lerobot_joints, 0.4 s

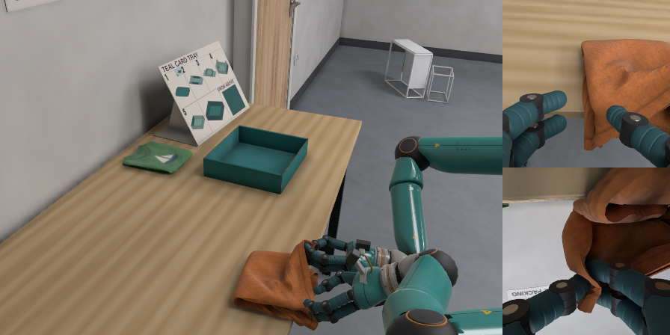R joints 89 45 -104 116 -32 -96 27, 566 -81 867, 99 10 4, -10 100 -1, 0, tips 0 -4 142, 12 7 145, -12 8 144. L joints 106 54 -95 133 -157 87 21, 518 83 882, 81 -6 -58, -8 -100 0, 34, tips 0 26 145, 12 -25 147, -12 -25 147. Torso joints 408. Base. Camera 465 778 1548, 24 -84 -48, -96 -29 3
{"right_j1.pos": 89.3, "right_j2.pos": 45.0, "right_j3.pos": -104.3, "right_j4.pos": 115.8, "right_j5.pos": -32.3, "right_j6.pos": -96.4, "right_j7.pos": 27.4, "right_grip.pos": 0, "right_thumb_x.pos": 0.0, "right_thumb_y.pos": -4.2, "right_thumb_z.pos": 141.9, "right_index_x.pos": 11.5, "right_index_y.pos": 7.4, "right_index_z.pos": 144.6, "right_middle_x.pos": -11.5, "right_middle_y.pos": 8.4, "right_middle_z.pos": 144.3, "left_j1.pos": 106.2, "left_j2.pos": 54.2, "left_j3.pos": -95.1, "left_j4.pos": 133.5, "left_j5.pos": -157.1, "left_j6.pos": 87.2, "left_j7.pos": 20.6, "left_grip.pos": 27, "left_thumb_x.pos": 0.0, "left_thumb_y.pos": 26.0, "left_thumb_z.pos": 145.4, "left_index_x.pos": 11.5, "left_index_y.pos": -24.7, "left_index_z.pos": 147.0, "left_middle_x.pos": -11.5, "left_middle_y.pos": -24.5, "left_middle_z.pos": 146.8, "t1.pos": 408.3, "forward.pos": 0.0, "left.pos": 0.0, "turn_left.pos": 0.0}

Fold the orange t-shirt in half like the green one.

{"right_j1.pos": 88.7, "right_j2.pos": 44.7, "right_j3.pos": -104.5, "right_j4.pos": 116.2, "right_j5.pos": -32.9, "right_j6.pos": -97.2, "right_j7.pos": 27.2, "right_grip.pos": 3, "right_thumb_x.pos": 0.0, "right_thumb_y.pos": -15.4, "right_thumb_z.pos": 145.1, "right_index_x.pos": 11.5, "right_index_y.pos": 14.6, "right_index_z.pos": 146.8, "right_middle_x.pos": -11.5, "right_middle_y.pos": 14.4, "right_middle_z.pos": 146.5, "left_j1.pos": 106.2, "left_j2.pos": 54.2, "left_j3.pos": -95.1, "left_j4.pos": 133.5, "left_j5.pos": -157.1, "left_j6.pos": 87.2, "left_j7.pos": 20.6, "left_grip.pos": 26, "left_thumb_x.pos": 0.0, "left_thumb_y.pos": 26.1, "left_thumb_z.pos": 145.4, "left_index_x.pos": 11.5, "left_index_y.pos": -24.0, "left_index_z.pos": 146.9, "left_middle_x.pos": -11.5, "left_middle_y.pos": -24.7, "left_middle_z.pos": 146.8, "t1.pos": 408.3, "forward.pos": 0.0, "left.pos": 0.0, "turn_left.pos": 0.0}
